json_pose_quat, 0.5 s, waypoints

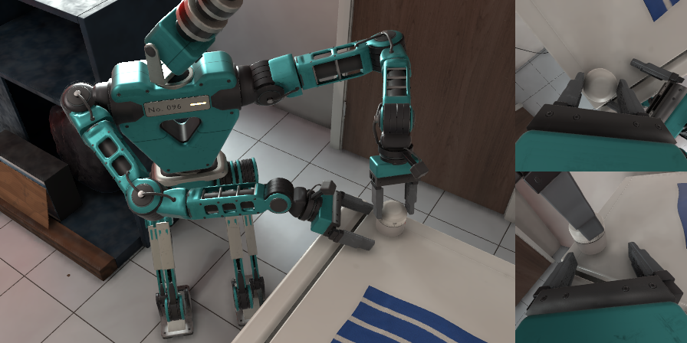R 435 380 19, 26 89 -38, 96 -28 0, 94. L 437 436 63, 31 -1 -95, 0 -100 1, 61. Camera 1207 51 966, -72 9 -69, 16 99 -4
{"right": {"position": [0.435, 0.380, 0.019], "rotation": [0.335, -0.664, -0.496, -0.447], "gripper": 0.094}, "left": {"position": [0.437, 0.436, 0.063], "rotation": [0.005, 0.988, 0.001, 0.156], "gripper": 0.061}}

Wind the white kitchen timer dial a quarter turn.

{"right": {"position": [0.435, 0.380, 0.020], "gripper": 0.080}, "left": {"position": [0.441, 0.398, 0.065], "rotation": [0.005, 0.988, 0.001, 0.157], "gripper": 0.050}}
